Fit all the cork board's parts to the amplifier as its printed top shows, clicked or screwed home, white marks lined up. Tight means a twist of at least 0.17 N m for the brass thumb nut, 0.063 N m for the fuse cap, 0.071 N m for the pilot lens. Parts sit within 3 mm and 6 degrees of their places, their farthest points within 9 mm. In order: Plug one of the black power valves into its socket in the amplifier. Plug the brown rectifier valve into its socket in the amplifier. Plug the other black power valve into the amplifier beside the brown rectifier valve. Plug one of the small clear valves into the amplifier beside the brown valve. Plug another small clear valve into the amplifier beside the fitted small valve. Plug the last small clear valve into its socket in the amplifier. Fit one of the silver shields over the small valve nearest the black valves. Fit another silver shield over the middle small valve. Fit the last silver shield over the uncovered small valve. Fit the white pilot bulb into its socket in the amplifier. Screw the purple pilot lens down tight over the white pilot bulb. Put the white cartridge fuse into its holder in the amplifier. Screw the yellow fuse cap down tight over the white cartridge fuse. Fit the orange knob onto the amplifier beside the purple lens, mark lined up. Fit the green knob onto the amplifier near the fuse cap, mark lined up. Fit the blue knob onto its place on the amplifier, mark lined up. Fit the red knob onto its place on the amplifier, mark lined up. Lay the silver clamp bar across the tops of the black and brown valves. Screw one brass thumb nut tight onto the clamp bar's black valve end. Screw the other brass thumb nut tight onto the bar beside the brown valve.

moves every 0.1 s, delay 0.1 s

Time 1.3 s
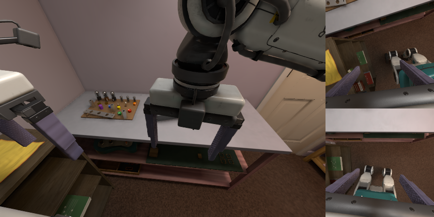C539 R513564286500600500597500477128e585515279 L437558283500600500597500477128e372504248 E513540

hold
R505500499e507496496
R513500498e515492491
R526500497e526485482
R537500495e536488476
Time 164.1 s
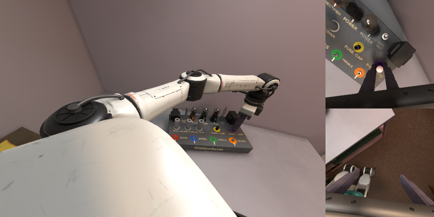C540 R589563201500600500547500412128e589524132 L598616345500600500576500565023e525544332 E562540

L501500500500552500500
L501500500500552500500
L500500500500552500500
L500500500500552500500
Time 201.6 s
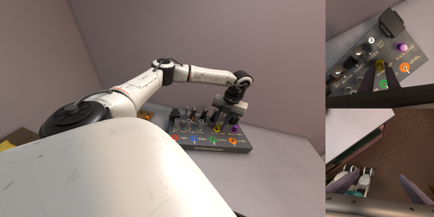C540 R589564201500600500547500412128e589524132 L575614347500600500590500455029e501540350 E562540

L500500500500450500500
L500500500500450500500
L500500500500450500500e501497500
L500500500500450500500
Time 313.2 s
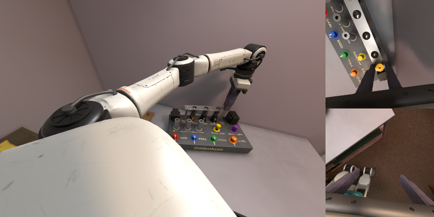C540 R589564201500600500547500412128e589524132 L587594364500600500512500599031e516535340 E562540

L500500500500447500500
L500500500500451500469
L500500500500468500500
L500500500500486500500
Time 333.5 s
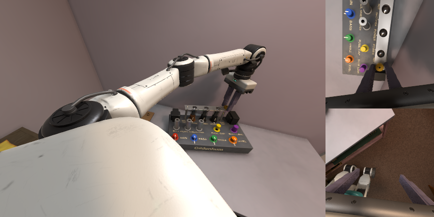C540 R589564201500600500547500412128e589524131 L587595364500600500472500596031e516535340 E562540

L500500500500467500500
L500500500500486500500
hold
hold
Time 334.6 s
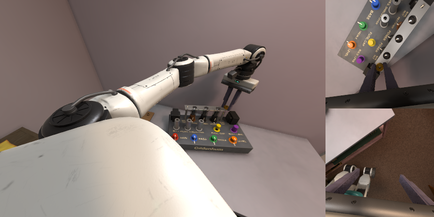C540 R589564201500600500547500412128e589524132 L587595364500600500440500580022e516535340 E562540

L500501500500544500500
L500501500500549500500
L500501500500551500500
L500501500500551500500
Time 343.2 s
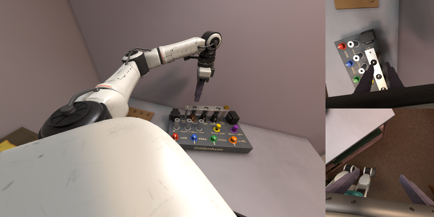C540 R589564201500600500547500412128e589524131 L544586372501600500520499598038e472535357 E562540

L447511511499484501500
L447511511500484501500
L447511510500484500500
L448511510500483500500
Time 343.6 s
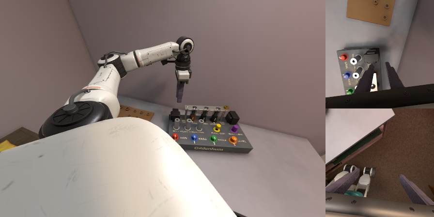C540 R589564201500600500547500412128e589524131 L517591378500600500493500600038e445538353 E562540

L448511511500483501500
L447511511499483501500
L447511510499483500500e463500481
L447511510500483500500e465502479
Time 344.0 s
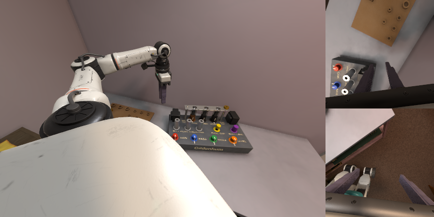C540 R589564201500600500547500412128e589524131 L497595382500600500470500595038e431537347 E562540

L448511511500483500500e469502479
L447510511500484501500e473501479
L447511511500484501500
L447511511500484500500
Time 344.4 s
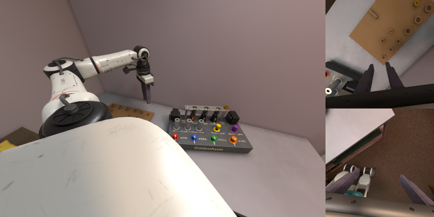C540 R589564201500600500547500412128e589524132 L473600386500600500447500585038e417538337 E562540

L447511510500484500500
L447511510500485501500e483502482
L448510511500485501500
L448511511500485500500
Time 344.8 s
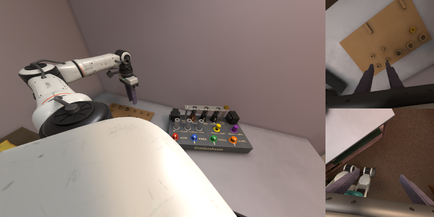C540 R589564201500600500547500412128e589524131 L447606391500600500426501567038e407538327 E562540

L447511510501486500500
L447511510501487501500e493502492
L448511511500488501500e497504496
Re501501501 L451515511500489501500e500505500
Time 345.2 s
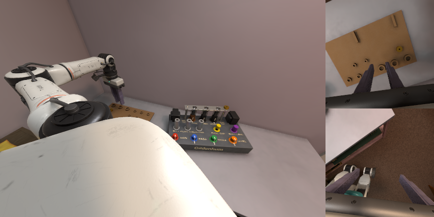C540 R589564201500600500547500412128e589524132 L424610396500600500413501550038e405539324 E562540

L456518509500490501500e502505502
L469523507501492500500e503507504
L483525504501494500500e503507504
L493523502501495501500e502506502
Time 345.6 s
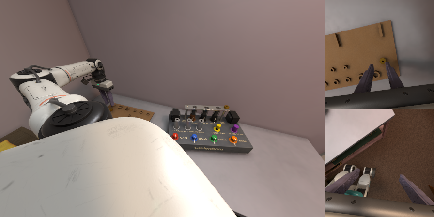C540 R589563201500600500547500412128e589524132 L407619399501600500407501537038e406542325 E562540

L498518501500497501500
L501509500
L501502500
hold
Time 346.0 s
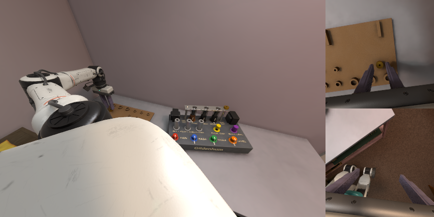C540 R589564201500600500547500412128e589524132 L406626399500600500406500533038e407543326 E562540

hold
L500506500
L499511500
L499512500
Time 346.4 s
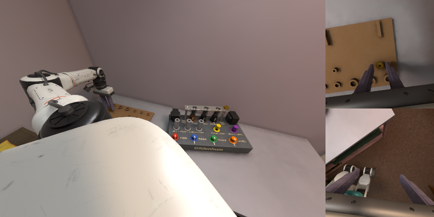C540 R589564201500600500547500412128e589524132 L406628399500600500406500534038e407544326 E562540

L500509500
L500505500
hold
hold
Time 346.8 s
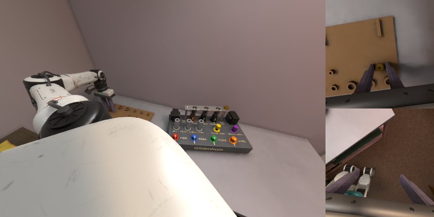C540 R589564201500600500547500412128e589524132 L406631399500600500406500534038e407545327 E562540

L500500500500500500462
hold
hold
hold
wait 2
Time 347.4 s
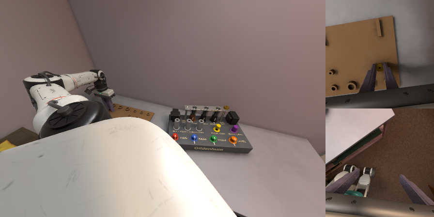C540 R589564201500600500547500412128e589524132 L406631399500600500406500533022e407545327 E562540

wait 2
L502494499500498500500
L505486498500497500500
L516480495500494500500
L530477493500490500500e494494493
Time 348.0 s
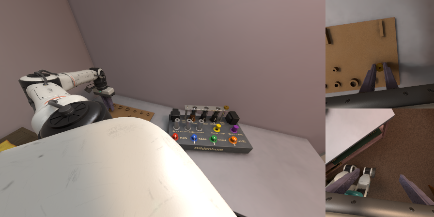C540 R589564201500600500547500412128e589524132 L407627399500600500405500530022e407543326 E562540

L542478490500486500500e495496494
L547481488500484500500
L549483487499482499500
L549485487499481499500
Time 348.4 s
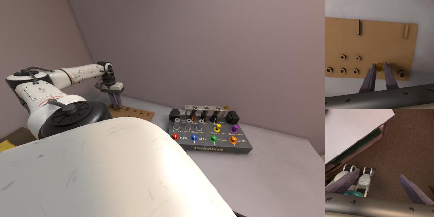C540 R589564201500600500547500412128e589524132 L429617393499600501400499505022e404540323 E562540

L548486488499481499500e505499507
L546486489499481499500e507501510
L544486489500481500500e508500511
L543487489500481500500
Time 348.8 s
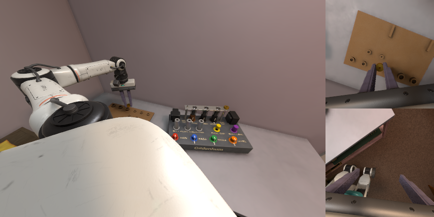C540 R589564201500600500547500412128e590524132 L449610388500600500403500477022e407539327 E562540

L542488490500481499500
L542488490499481499500
L541487490499481500500
L541487489500481500500
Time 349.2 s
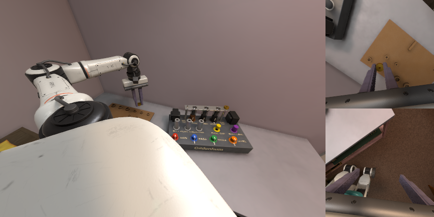C540 R589564201500600500547500412128e590524132 L468605384500600500414500450022e413538333 E562540

L541488489500481500500
L541488490500481499500
L542487490500481499500
L542487489499481500500
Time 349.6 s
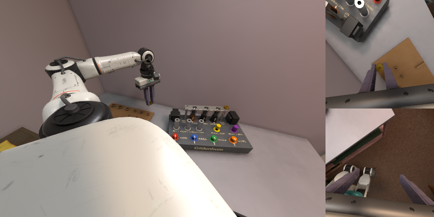C540 R589564201500600500547500412128e590524132 L486599379500600501431500427022e422538341 E562540

L544487489499481500500
L545486489500481500500
L547485488500481500500
L548485488500481499500
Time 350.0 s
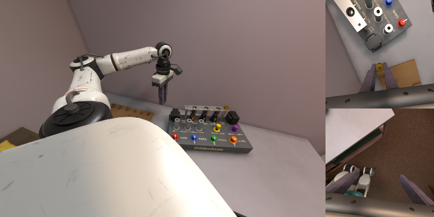C540 R589564201500600500547500412128e589524132 L504594375499600500452500412022e432538348 E562540

L549486488500482499500
Re500500500 L550487488500483500500e544493512
L546491488500486500500
L539496490500489499500
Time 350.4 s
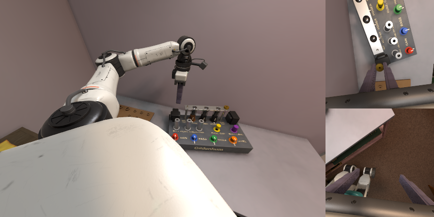C540 R589564201500600500547500412128e589524132 L528587369499600500479500402022e456535356 E562540

L525505494500492499500
L513510498500495499500
L505508499
L501502499500500500500
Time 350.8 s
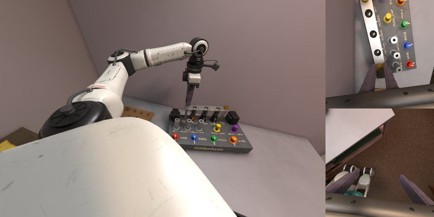C540 R589564201500600500547500412128e589524132 L535590367500600500487500401022e462536356 E562540

hold
hold
L500502500
L499505500
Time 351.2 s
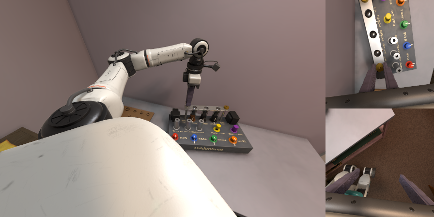C540 R589564201500600500547500412128e589524132 L535590367500600500487500401022e462536356 E562540

L499506500
L500506500
L500507500
L500507500
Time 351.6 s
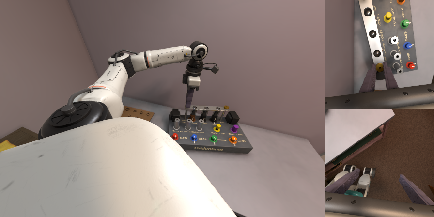C540 R589564201500600500547500412128e589524132 L535593367500600500487500401022e462536356 E562540

L500504500
hold
hold
L500502500500508500500
L500502500500518500500
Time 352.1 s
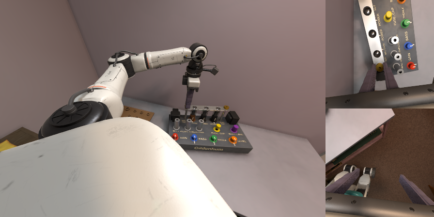C540 R589564201500600500547500412128e589524132 L535594367500600500485500401022e462537356 E562540

L500502500500532500500
L500502500500546500500
L500502500500552500500
L500502500500553500500
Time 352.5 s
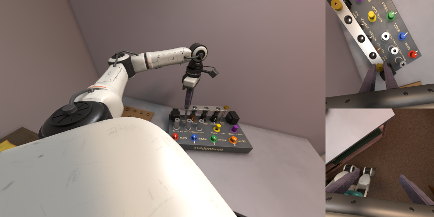C540 R589564201500600500547500412128e590524132 L535594367500600500444500417022e462537357 E562540

L500501500500553500500
L500501500500553500500
L500501500500553499500e499498499
L500501500500553499500
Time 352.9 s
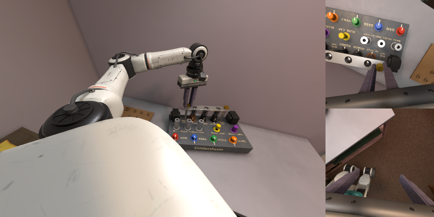C540 R589564201500600500547500412128e590524132 L535594367500600500400500493022e462537356 E562540

L500501500500553500500
L500501500500553500500
L500501500500553499500
L500501500500552499500
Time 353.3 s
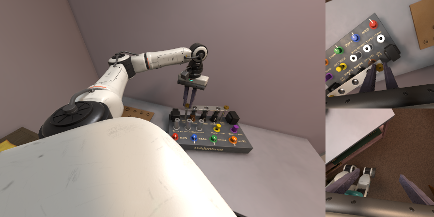C540 R589564201500600500547500412128e590524132 L535594367500600500419500559022e462537356 E562540

L501501500500552500500e500498499
L501501500500553500500
L501501500500553500500
L501501500500552500500
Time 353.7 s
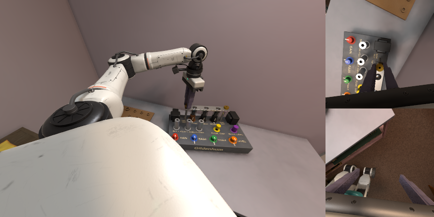C540 R589564201500600500547500412128e590524132 L535594367500600500496500600022e462538356 E562540

L501501500500552500500
L501501500500553500500
L501501500500553500500e499498499
L501501500500553500500
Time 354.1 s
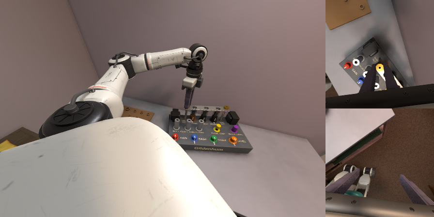C540 R589564201500600500547500412128e590524132 L535595367500600500569500572022e462538356 E562540

L500501500500553500500
L500501500500552500500
L500501500500552500500
L500501500500553500500
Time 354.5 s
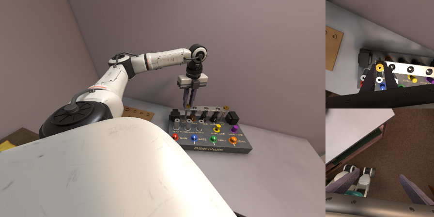C540 R589564201500600500547500412128e589524132 L535595367500600500600500501022e462538356 E562540

L500501500500553500500
Re500501500 L500501500500552500500e499498500
L500501500500552500500
L500501500500549500510
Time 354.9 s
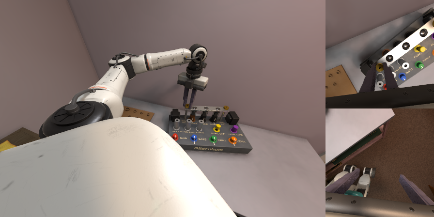C540 R589564201500600500547500412128e589524132 L535595367500600500571500429022e462538356 E562540

L500501500500531500509
hold
hold
L500500500500500500500
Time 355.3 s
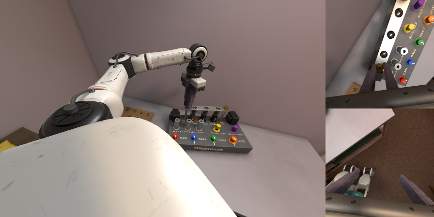C540 R589564201500600500547500412128e589524132 L535595367500600500540500408031e462538356 E562540

hold
hold
L500500500
hold
hold
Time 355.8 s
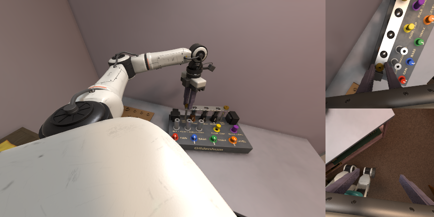C540 R589564201500600500547500412128e589524132 L535595367500600500540500408031e462538356 E562540

L500500500500496500500
L500500500500477500500
L500500500500457500500
L500500500500448500500
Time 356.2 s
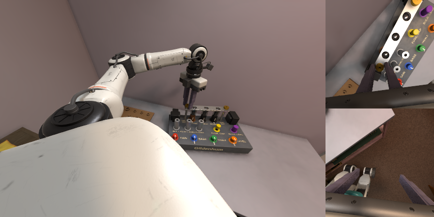C540 R589564201500600500547500412128e589524132 L535595367500600500561500420031e462538356 E562540

L500500500500447500500e500498499
L500500500500447500500
L500500500500446500500
L500500500500446500500
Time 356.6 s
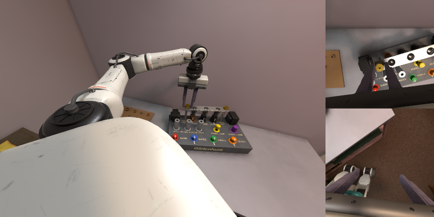C540 R589564201500600500547500412128e589524132 L535595367500600500599500489031e462538356 E562540

L500500500500447499500
L500500500500447499500
Re500501500 L500500500500446500500e499497500
L500500500500446500500
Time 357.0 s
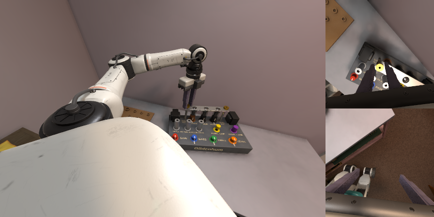C540 R589564201500600500547500412128e589524131 L535595367500600500569500572031e461538356 E562540

L500500500500446500500
L500500500499446500500
L500500500500447499500
L500500500500447500500
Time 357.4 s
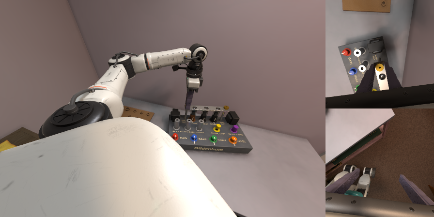C540 R589564201500600500547500412128e589524132 L535595367500600500504500600031e462538356 E562540

L500500500500446500500
L500500500500446500500e500498499
L500500500500447500500
L500500500500447500500
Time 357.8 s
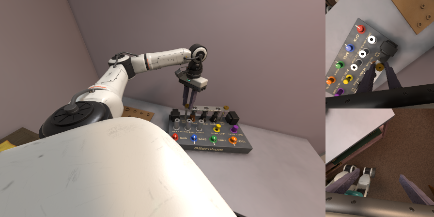C540 R589564201500600500547500412128e589524132 L535595367500600500423500564031e461538356 E562540

L500500500500446500500
L500500500500446500500
Re500501500 L500500500500446500500e499497500
L500500500500446500500
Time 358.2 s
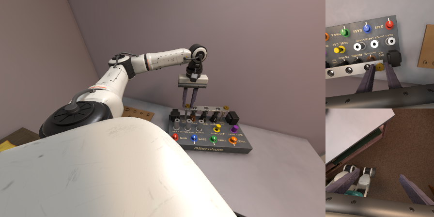C540 R589564201500600500547500412128e589524131 L535595367500600500400500498031e462538356 E562540

L500500500500447500500
L500500500500447500500
L500500500500446500500
L500500500500446500500
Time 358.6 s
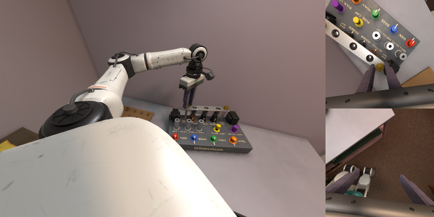C540 R589564201500600500547500412128e589524132 L535595367500600500441500419031e461538356 E562540

L500500500500450500469
L500500499500467500500
L500500499500486500500
L500500500
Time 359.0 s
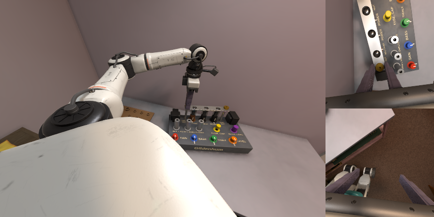C540 R589564201500600500547500412128e589524132 L535595367500600501488501401024e461538356 E562540

hold
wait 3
L500500500500507500500
L500501500500517500500
Re500500501 L500501500500533500500e500497500
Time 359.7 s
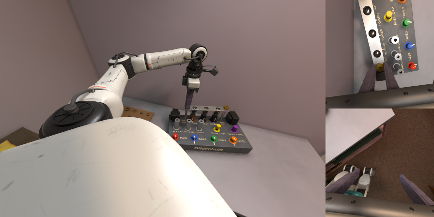C540 R589564201500600500547500412128e589524132 L535595367500600500480500402024e461538356 E562540

L500501500500546500500
L500501500500551500500
L500501500500553500500
L500501500500553500500
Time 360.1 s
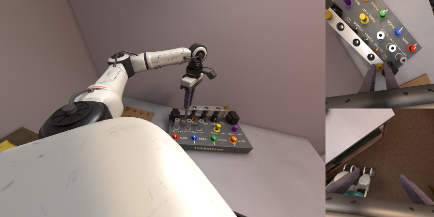C540 R589564201500600500547500412128e589524132 L535594367500600500429500429024e461537356 E562540

L500501500500553500500
L500500500500553500500
L500500500500552500500e500498499
L500500500500552500500
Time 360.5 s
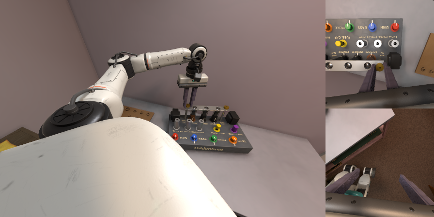C540 R589564201500600500547500412128e589524132 L535594367500600500401500512024e461537356 E562540

L500500500500553500500
L500500500501553500500
L500500500501553500500
L500500500500553500500
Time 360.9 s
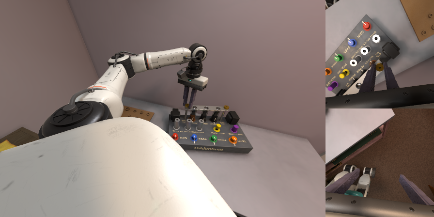C540 R589564201500600500547500412128e589524132 L535594367500600500440500580024e461538356 E562540

L500500500500553500500e501498500
L500500500500552500500
L500500500500552500500
L500500500500553500500
